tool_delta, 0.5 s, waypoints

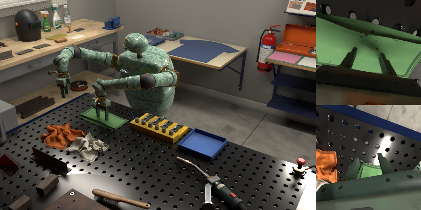R -566 898 1835, 0 100 0, 7 0 100, 50. L -331 1011 1754, 0 100 1, -83 -1 56, 60. Base. Camera 1026, 0 47 88, 100 -1 0

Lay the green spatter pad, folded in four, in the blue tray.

R500500500500500500500 L499500504500501500473 B500500500
